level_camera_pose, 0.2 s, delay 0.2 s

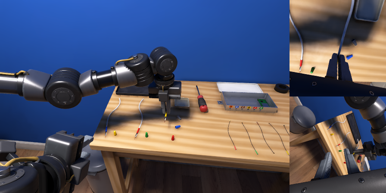R -151 340 250, 11 57 81, 25 -81 54, 30. L 67 458 502, 9 100 -1, 97 -9 -23, 5. Camera 526, -2 61 79, 100 4 0
R462585313511557581525419554030 L517615375509600499597491477005

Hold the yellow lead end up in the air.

R462585312 L526599376536593504586468461000
